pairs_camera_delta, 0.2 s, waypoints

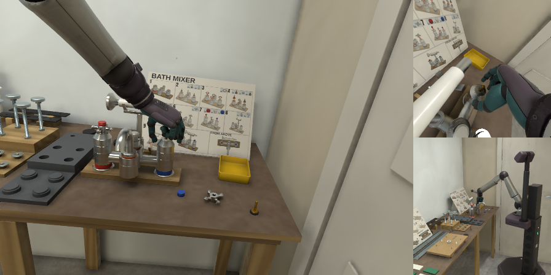R -114 4 711, -10 80 59, 99 4 12, 34, tips 15 13 124, 15 82 126, 6 43 73, -10 40 65, -21 39 59. Base. Camera 407, 12 -92 -36

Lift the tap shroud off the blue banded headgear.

position x=-1 y=+11 z=+4 rotation rx=+0.1 ry=-0.5 rz=-0.1 grip=+6 thumb thumb_x=+0 thumb_y=-5 thumb_z=+0 index index_x=+0 index_y=+3 index_z=+0 middle middle_x=+0 middle_y=+0 middle_z=+1 ring ring_x=+0 ring_y=+0 ring_z=+1 little little_x=+0 little_y=+0 little_z=+1 | base forward=+0 left=-1 turn_left=+0.0
